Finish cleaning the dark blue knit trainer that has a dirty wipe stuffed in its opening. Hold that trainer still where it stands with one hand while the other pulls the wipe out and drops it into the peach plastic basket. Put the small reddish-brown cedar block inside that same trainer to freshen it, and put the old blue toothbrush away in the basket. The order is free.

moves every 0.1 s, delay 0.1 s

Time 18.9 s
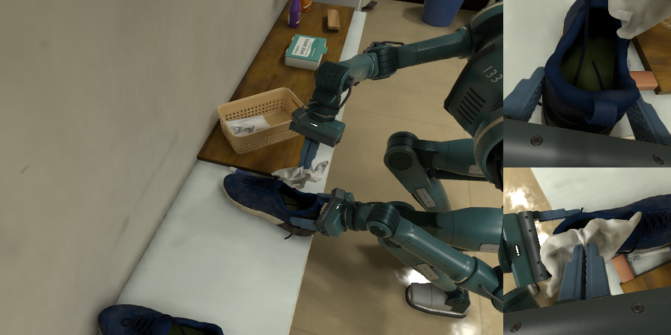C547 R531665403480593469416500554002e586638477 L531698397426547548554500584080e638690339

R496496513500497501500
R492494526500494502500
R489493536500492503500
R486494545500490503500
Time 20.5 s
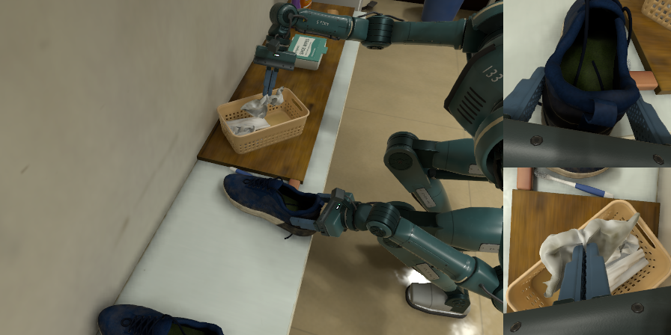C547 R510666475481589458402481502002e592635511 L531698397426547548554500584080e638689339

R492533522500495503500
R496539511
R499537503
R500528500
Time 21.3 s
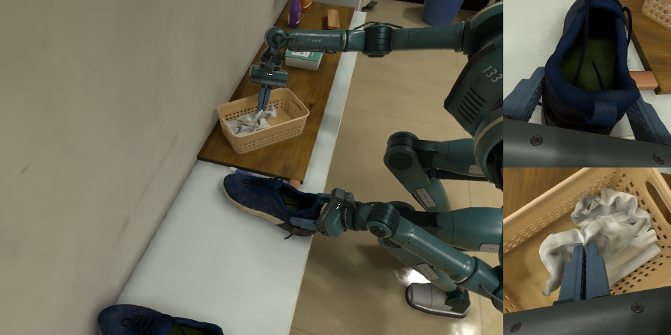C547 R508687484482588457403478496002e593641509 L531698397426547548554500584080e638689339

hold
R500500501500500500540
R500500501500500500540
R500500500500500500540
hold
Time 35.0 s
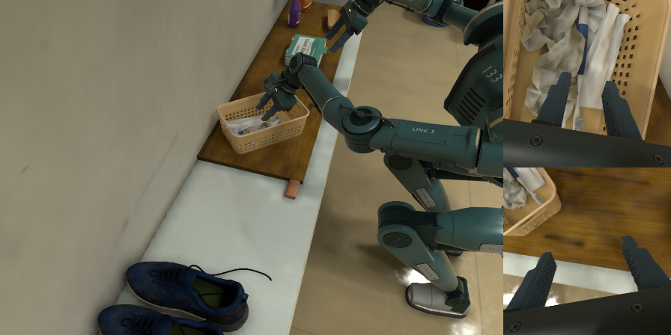C547 R564657531447585498496500600070e658638555 L509688485450586510463468587037e561638408

L510480485495515497500
L508491484495517497500
L506497484495518497500
L505500484495518498500
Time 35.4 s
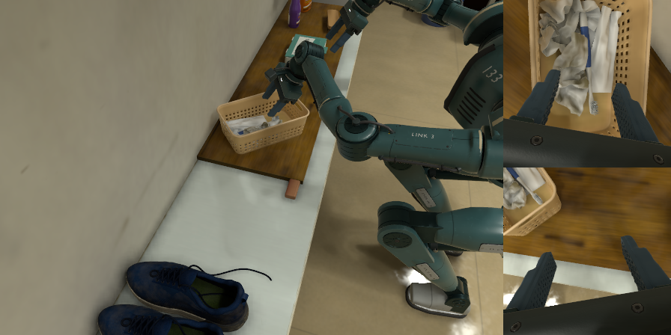C547 R564657531447585498496500600070e658638555 L513678479455588515482474595056e555635398

L505502484495518498500
L506503484496518499500
L506503485497518499500
L506504484497518499500
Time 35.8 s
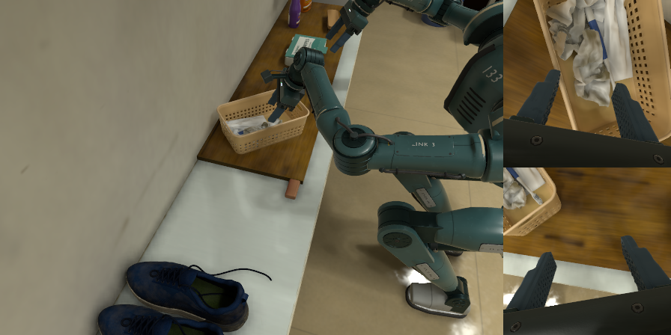C547 R564657531447585498496500600070e658638555 L515678472461590520508481598056e552636388

L505504484497519500500
L505505484498519500500
L506505484498518500500
L506505485499518500500
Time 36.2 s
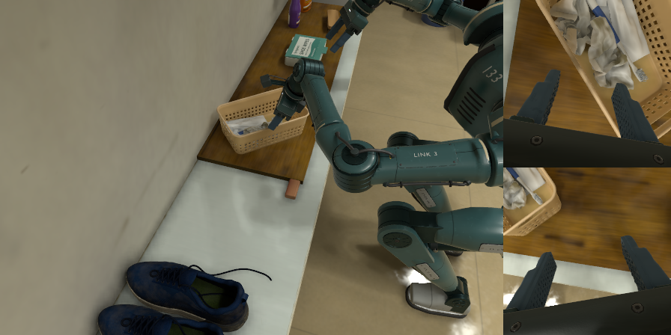C547 R564657531447585498496500600070e658638555 L517679465468591527535485593056e551637377

L506505485499518500500
L505505484498518500500
L506504484498519501500
L506505484499519501500
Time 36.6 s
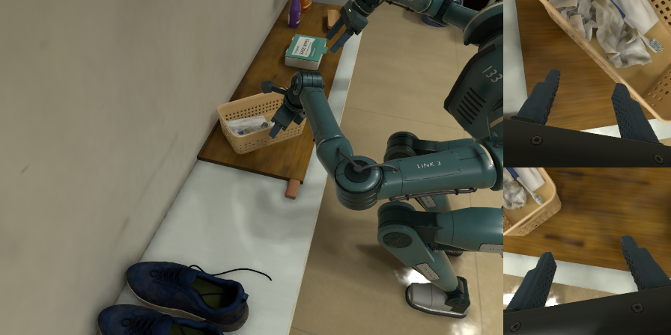C547 R564657531447585498496500600070e658638555 L519681459475591532558487580056e551638368

L506506484499518500500
L506506484499518500500
L506505484500519501500
L505506484500519501500
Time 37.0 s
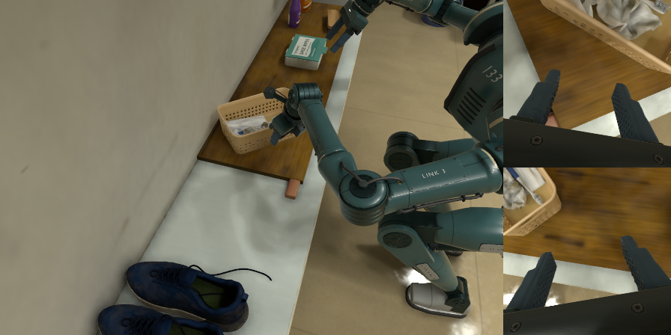C547 R564657531447585498496500600070e658638555 L522684452484592536578489561056e552639359

L505506484500518501500
L506506483500518501500
L506507483500519501500
L506507484500519502500
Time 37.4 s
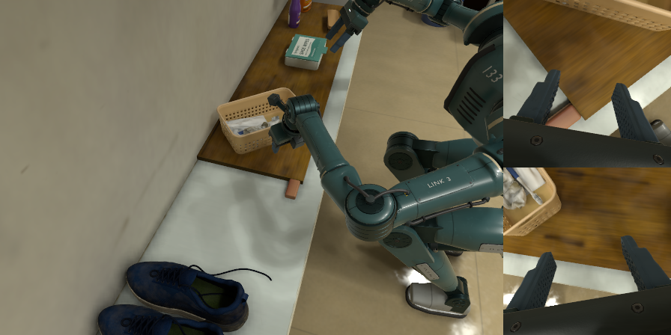C547 R564657531447585498496500600070e658638555 L524686444493591540592491537056e554639352

L506508484501518502500
L506508484502518502500
L506508483502519502500
L506509483502519502500
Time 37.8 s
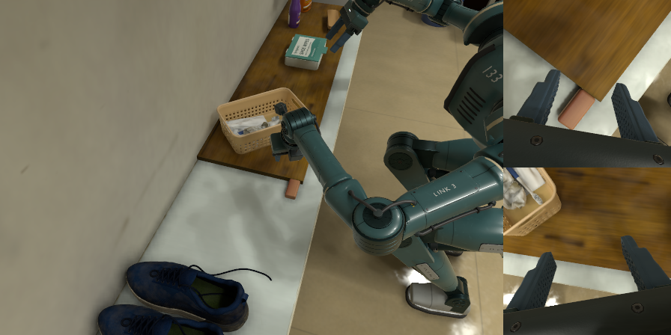C547 R564657531447585498496500600070e658638555 L526690437501591542599494511056e556641345

L506510484502518502500
L505509485503517502500
L505509485503516502500
L504508488503513502500
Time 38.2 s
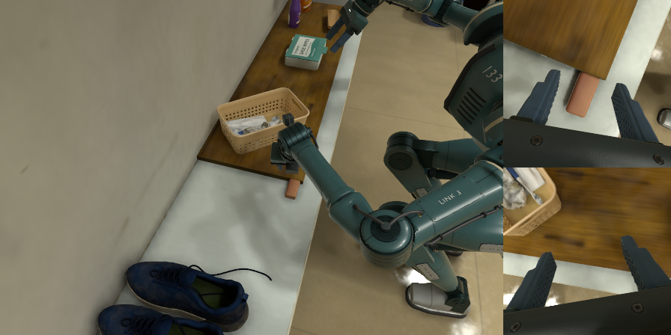C547 R564657531447585498496500600070e658638555 L529694430510589544599497483056e559642340

L502505492502508502500
L501503496501504501500
L501501499500502500500
hold
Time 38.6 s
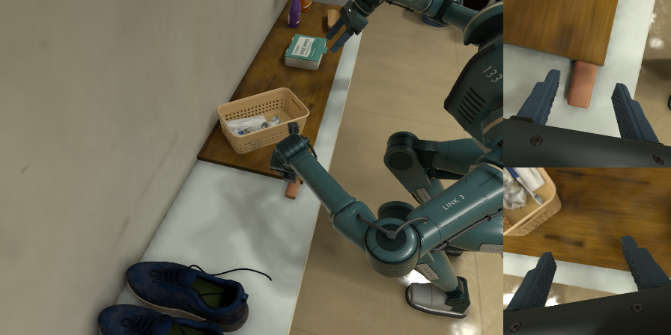C547 R564657531447585498496500600070e658638555 L530696427514588545595501470056e560643337

hold
hold
L500505500
L499511500
L500519500
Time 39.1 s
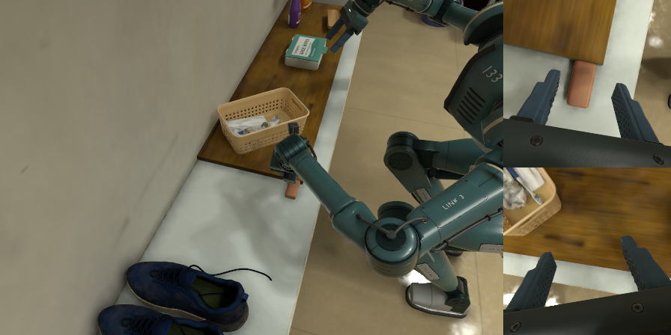C547 R564657531447585498496500600070e658638555 L530697427514588545595500469056e560644337

L500524501
L500524502
L500520501
L500515501
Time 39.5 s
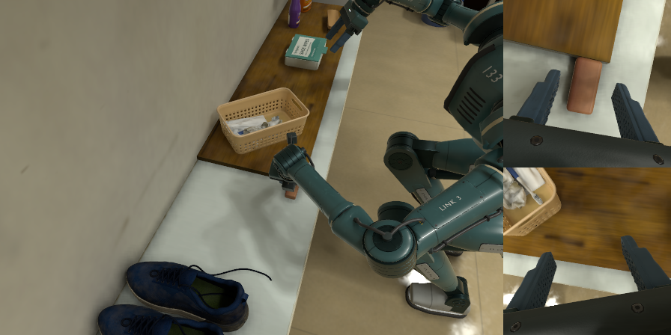C547 R564657531447585498496500600070e658638555 L530706427515588545595500469056e561647339

L501511501
L500506501
hold
L500500500
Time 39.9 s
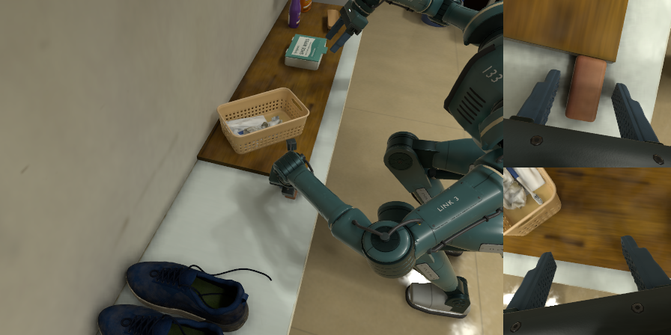C547 R564657531447585498496499600070e658638555 L530711427514588545595500469056e562650340

hold
L500500500500500500460
L500500500500500500460
L500500500500500500460
L500499500500500500460
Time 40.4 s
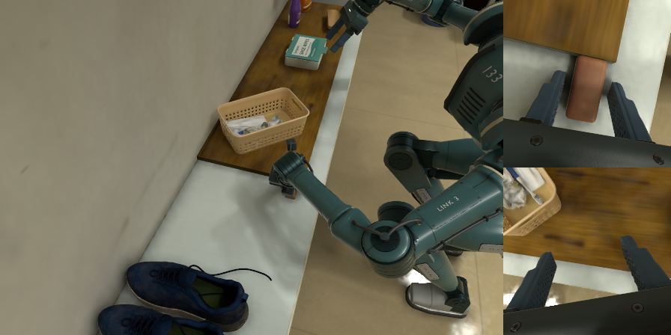C547 R564657531447585498496500600070e658638555 L530711428514588545595500469042e562650340

L500499500500500500462
L500500500
hold
hold
L500493499
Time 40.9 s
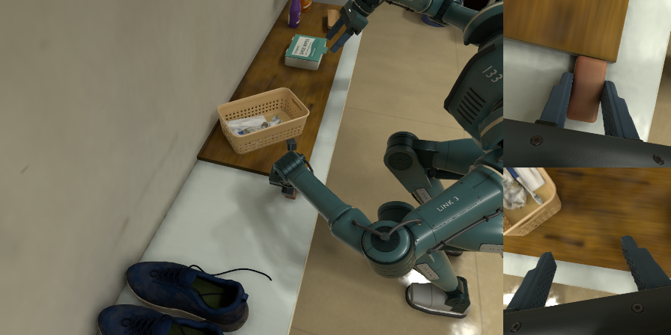C547 R564657531447585498496500600070e658638555 L530711427514588545595500469031e562650340

L499485496500499500500
L494475489499496499500
L490470482497492498500
L484472475495487498500
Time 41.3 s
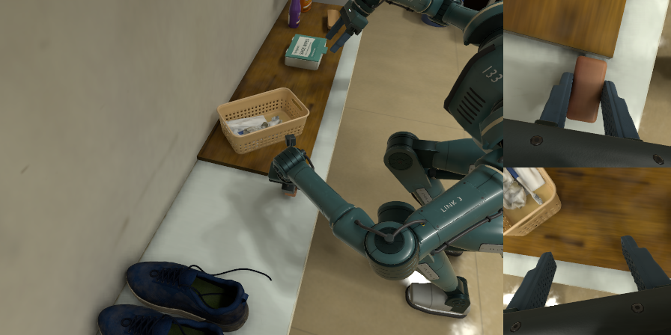C547 R564657531447585498496500600070e658638555 L528703424513589544596499473031e562647337

L481480471494484497500
L479487468494482496500
L479489468494482497500
L480490469494482497500
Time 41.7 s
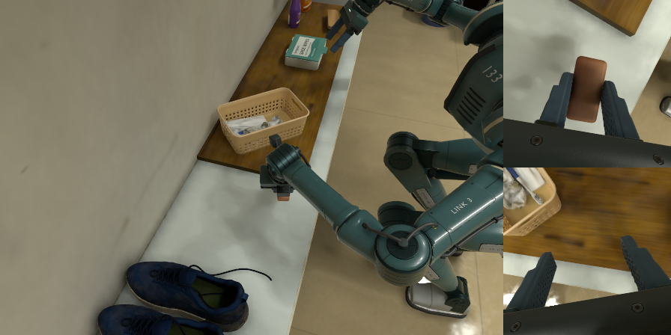C547 R564657531447585498496500600070e658638555 L520695412507592539600493498031e562641332

L480490469494482497500e502488492
L479490468495481498500e502488492
L480489468495481498500e503489492
L480490468495481498500
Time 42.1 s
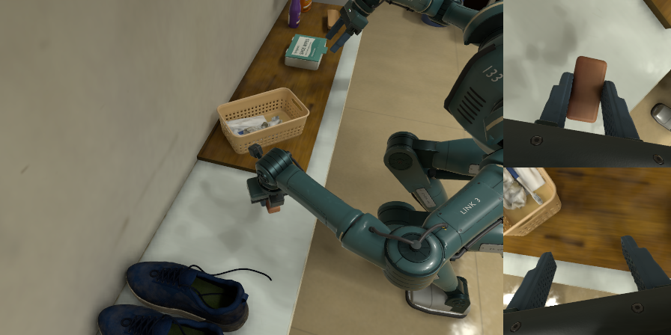C547 R564657531447585498496500600070e658638555 L511691398500595532596491526031e564636328

L479490469495482499500
L479490468495482499500
L480489469496481499500
L480489469496481499500
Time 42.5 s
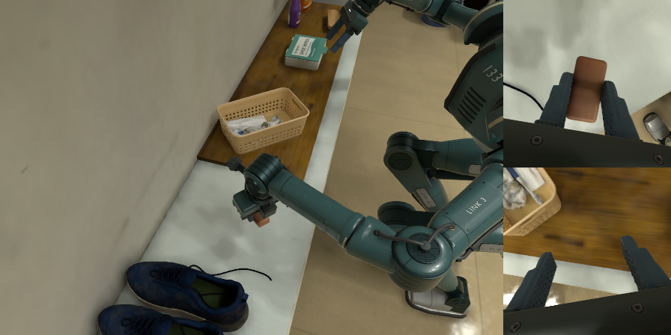C547 R564657531447585498496500600070e658638555 L502686385495597525585491552031e565632325

L479489468496481500500
L480489468496481500500
L480489468496481500500
L480490469496481500500
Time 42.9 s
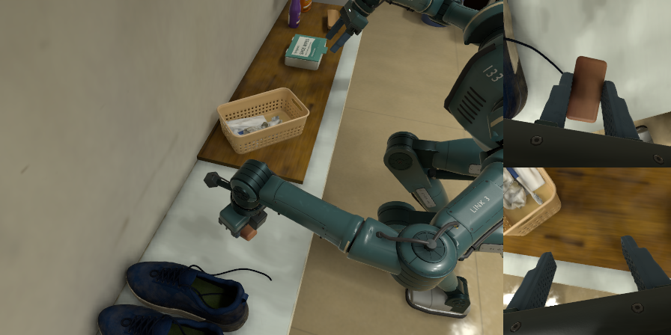C547 R564657531447585498496499600070e658638555 L493681371489598518567494574031e565630324

L480489469496481501500
L481490470497482501500
L483491474497485501500
L488494481498489500500
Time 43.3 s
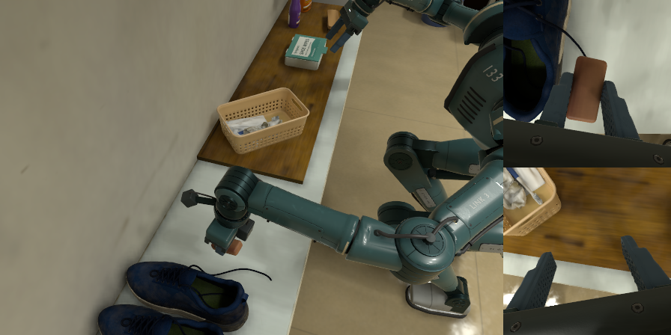C547 R564657531447585498496499600070e658638555 L484677358485598509544498590031e563627326

L493496488498493500500
L497498494
L499499499500499501500
hold
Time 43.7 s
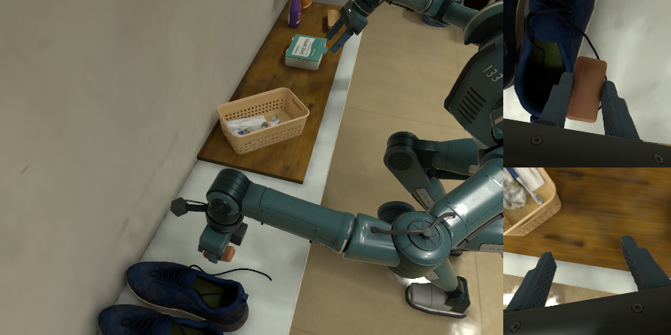C547 R564657531447585498496499600070e658638555 L481675354484599506536500593031e562626328

L500500500500500500500
hold
hold
L500501494
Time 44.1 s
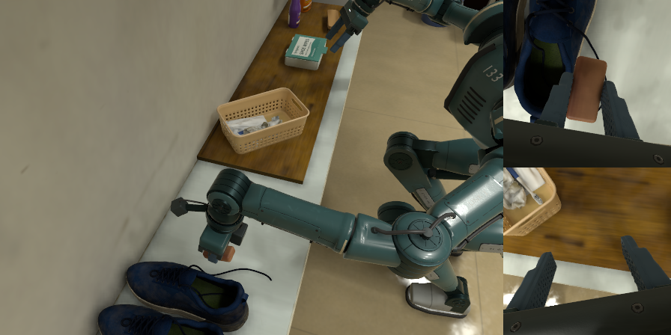C547 R564657531447585498496500600070e658638555 L481675354484598506536500593031e562626327

L499502487
L498504476
L498506469
L498514471
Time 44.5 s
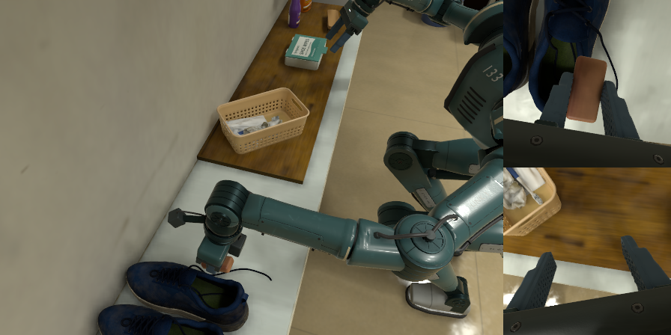C547 R564657531447585498496500600070e658638555 L481677346484599506536500593031e563626326

L498521479
L498525489
L498526497
L498524501
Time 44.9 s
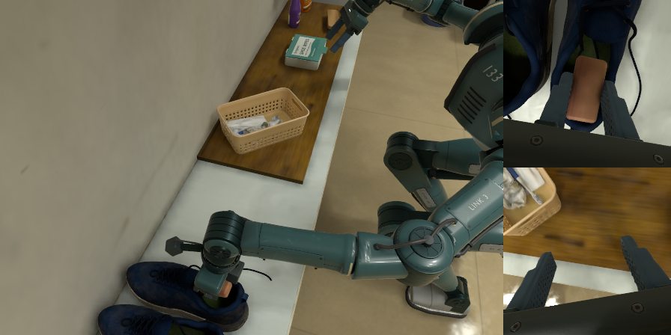C547 R564657531447585498496499600070e658638555 L480686339484599506536500593031e563629326

L498521501
L498518500
L498516501
L498514501
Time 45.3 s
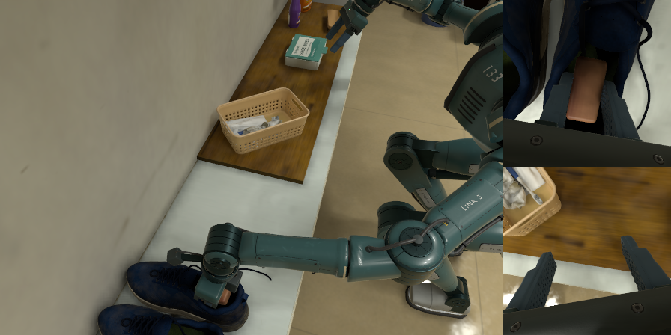C547 R564657531447585498496499600070e658638555 L479695339484599506536500593031e563632328

L499511500
L499506500
L500502501500501500500
hold
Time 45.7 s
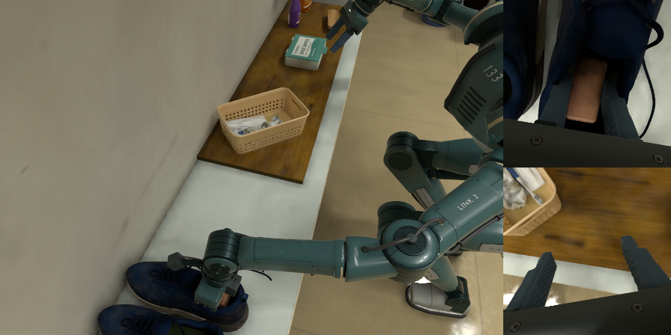C547 R564657531447585498496500600070e658638555 L478699340484599506536500593031e562634330

L500500500
hold
L500500500500500500510
L500500500500500500505
hold
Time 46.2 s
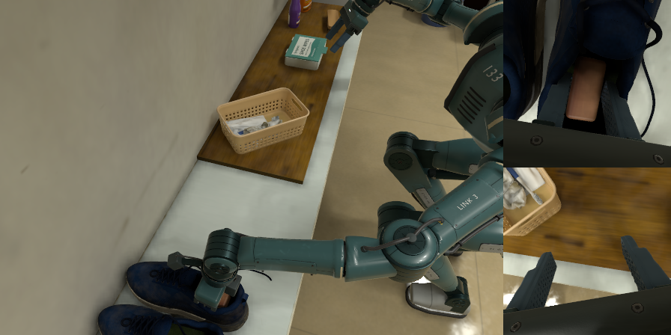C547 R564657531447585498496499600070e658638555 L479699340484599506537500593038e562634330

hold
hold
hold
L500499500
L500495500
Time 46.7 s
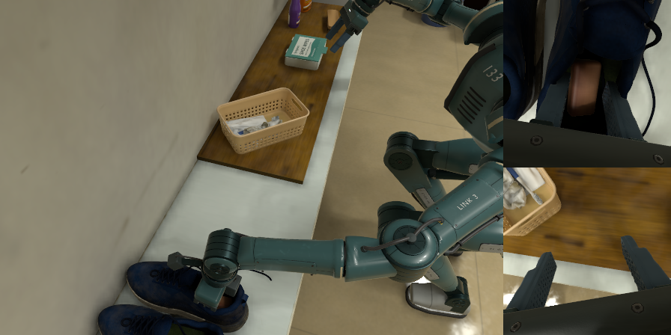C547 R564657531447585498496500600070e658638555 L479699340484599506537500593036e562634330

L500489500500500500489
L501481499
L503475499
L506468498
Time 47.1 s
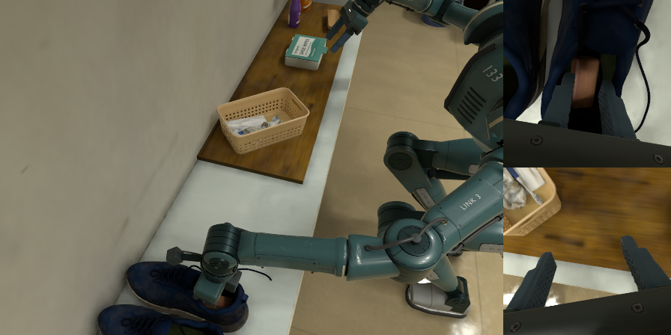C547 R564657531447585498496500600070e658638555 L479693339484599506537500593025e562633329

L509464498500500500540
L520463500499500502540
L530467503498500504540
L537473506497500504534
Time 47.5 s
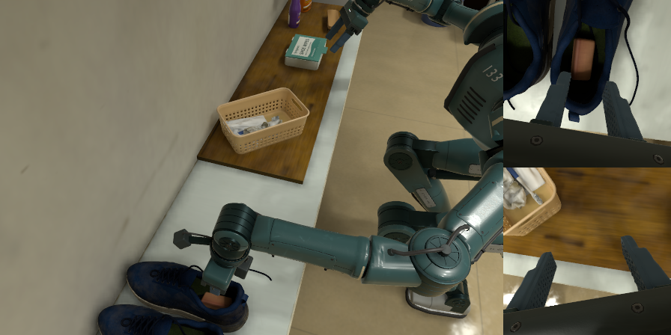C547 R564657531447585498496500600070e658638555 L485678339482598505537502593040e567627321

L537480508497501504500
L529487507498501504500
L518492504
L508497502500500500500
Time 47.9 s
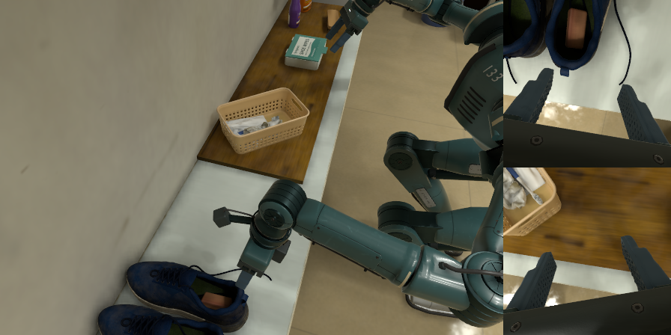C547 R564657531447585498496500600070e658638555 L499669341475597501537508593070e580624309

hold
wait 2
L501500500
hold
L500500500
